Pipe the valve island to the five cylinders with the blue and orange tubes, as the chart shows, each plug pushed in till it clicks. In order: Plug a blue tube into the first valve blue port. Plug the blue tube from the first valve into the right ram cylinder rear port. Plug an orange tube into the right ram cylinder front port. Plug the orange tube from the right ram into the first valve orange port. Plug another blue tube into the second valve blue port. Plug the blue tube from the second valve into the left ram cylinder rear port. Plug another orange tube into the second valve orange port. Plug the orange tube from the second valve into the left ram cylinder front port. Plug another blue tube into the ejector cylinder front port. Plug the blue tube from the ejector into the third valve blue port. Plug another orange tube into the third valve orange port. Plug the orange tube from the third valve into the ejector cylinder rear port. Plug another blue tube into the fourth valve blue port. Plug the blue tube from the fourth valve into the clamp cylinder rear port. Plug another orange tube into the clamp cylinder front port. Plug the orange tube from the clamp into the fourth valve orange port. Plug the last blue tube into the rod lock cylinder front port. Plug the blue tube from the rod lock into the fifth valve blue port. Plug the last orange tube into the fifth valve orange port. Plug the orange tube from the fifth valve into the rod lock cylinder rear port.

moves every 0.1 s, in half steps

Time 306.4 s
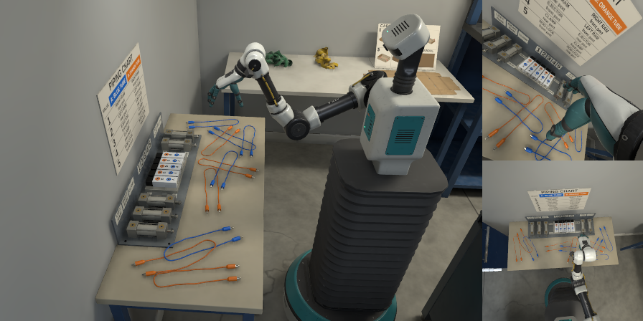C538 R492677565500600500400500502096t515488623i521606624m504606625r487607622l472604602e560692552

R502496498
Rm500498500
Ri498500500m500481499r500489501l500498501
Ri496500500m500456485r500458494l502476507
Ri495500500m502446462r502437467l506446496
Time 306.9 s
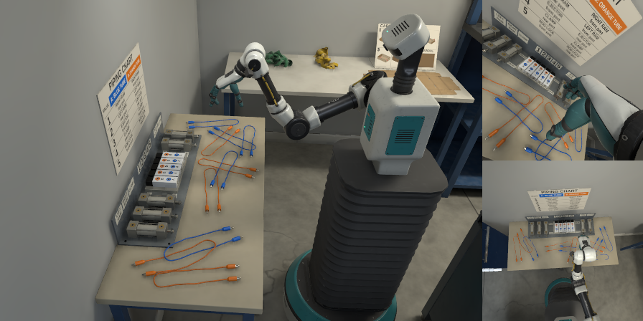C538 R492677565500600500400500502085t515488623i518605624m504570616r487574619l473587608e560692552

Rm502461457r503452448l507440467
Ri498500500m502484471l505464455
Rl501491467
Rm500499494l500501486
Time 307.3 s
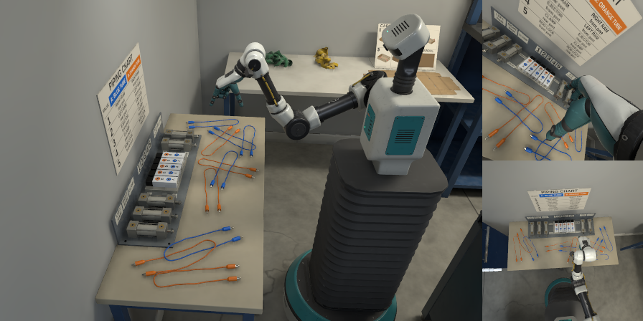C538 R492677565500600500400500502072t515488623i515605624m506543578r490540571l479538564e560692552

Rm500500495r500500498l500501496
R504490498r500500496l500501497
R504474498e502480502
R504456498e504460502
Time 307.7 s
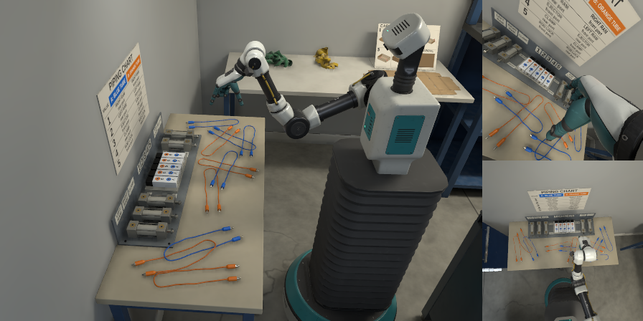C538 R492675565500600500400500502072t515488623i515606624m506543574r490540567l478539560e560690552

R504442498e506446503
R504448498e506448503
R502456498e506454503
R500472498e508468501
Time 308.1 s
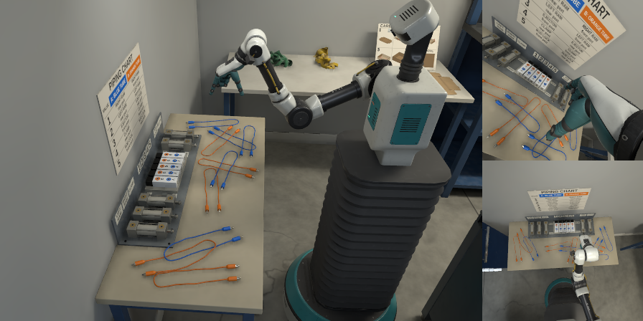C538 R492664565500600500400500502072t515488623i515606624m506543574r490540567l478539560e560679552

hold
hold
hold
hold
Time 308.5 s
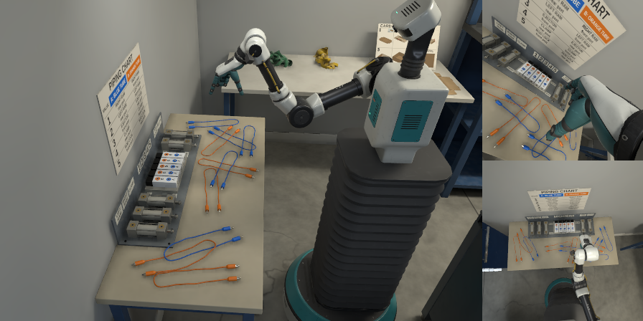C538 R492665565500600500400500502072t515488623i515606624m506543574r490540567l478539560e561678552

hold
R496502504502504502500t500502501i500498501
R492516515504510502500t500512502i500489502
R496548535507522493500t500512501i500488501
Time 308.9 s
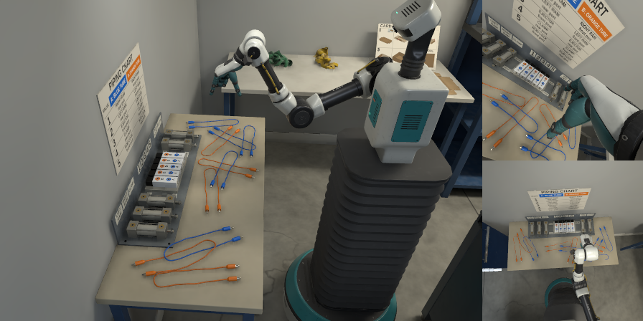C538 R491667567500600502400500507062t515494624i515597626m506543574r490540567l478539560e562679553

R506576552508532483500t500512501i500490500
R519598566513540474500t500507500i500494499
R530606573517544472500i500491499
R538608574521544472500t500503498i500489500
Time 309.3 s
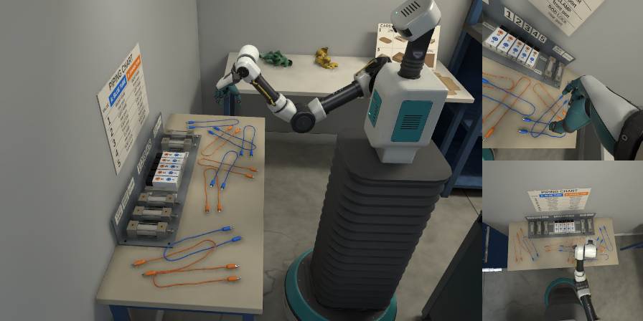C538 R495687581518598508407515534046t515504625i515585625m506543574r490540567l478539560e565687556

R545604576523542471500t500509500i500489500
R551600577527542473500t500511500i500488500
R555598578531542474500t500511500i500489500
R561594578536538476500t500509500i500494500
